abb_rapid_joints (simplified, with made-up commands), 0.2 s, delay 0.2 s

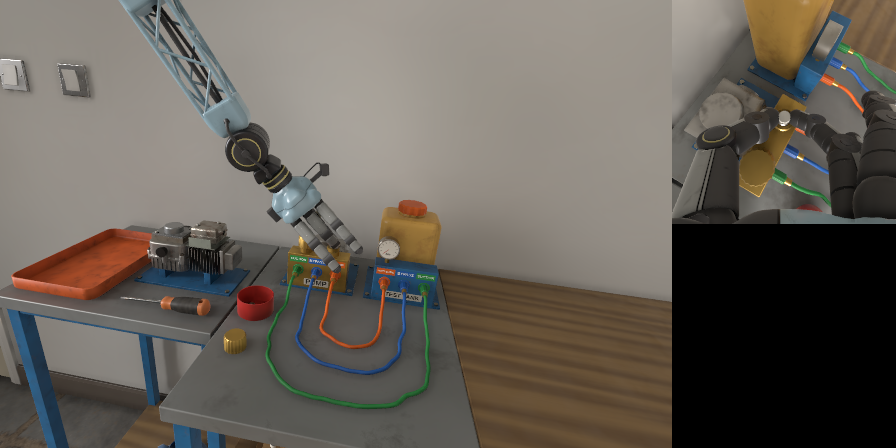R joints -1 55 -23 99 48 -9 76, 840 -323 132, 46 -49 -74, -70 -72 4, 9, tips 0 -17 175, 30 99 175, 0 15 177, -30 95 176. Torso joints 628. Camera 166 -672 457, 84 42 -35, 48 -88 8
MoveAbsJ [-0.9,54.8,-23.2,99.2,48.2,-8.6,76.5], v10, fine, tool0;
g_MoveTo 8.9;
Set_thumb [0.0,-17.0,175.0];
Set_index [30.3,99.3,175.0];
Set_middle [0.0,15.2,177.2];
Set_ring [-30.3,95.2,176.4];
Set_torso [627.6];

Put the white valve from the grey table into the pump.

MoveAbsJ [1.5,54.2,-20.4,99.5,45.6,-9.9,76.2], v60, fine, tool0;
g_MoveTo 12.9;
Set_thumb [0.0,-19.4,175.3];
Set_index [30.3,99.1,175.1];
Set_middle [0.0,17.0,177.0];
Set_ring [-30.3,94.8,176.6];
